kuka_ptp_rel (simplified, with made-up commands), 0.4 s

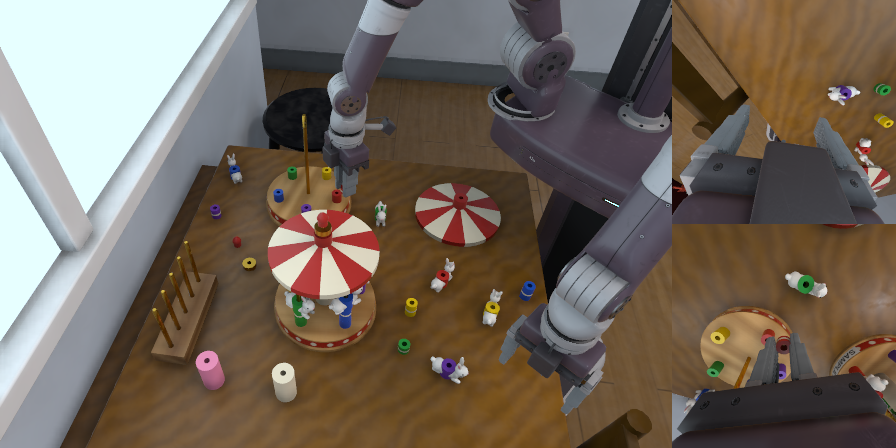R joints 32 22 39 96 1 22 -21, 363 -375 92, 1 0 -100, 21 98 0, 19. L joints -6 32 21 94 0 32 6, 467 144 127, 0 0 -100, 0 -100 0, 94. Torso joints 701. Base. Camera 921 199 829, -46 -50 -73, -73 68 0

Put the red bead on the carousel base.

R: PTP_REL {A1 3.21, A2 3.95, A3 -0.25, A4 -3.50, A5 0.23, A6 -0.13, A7 -0.56}
R: GRIP(1.1)
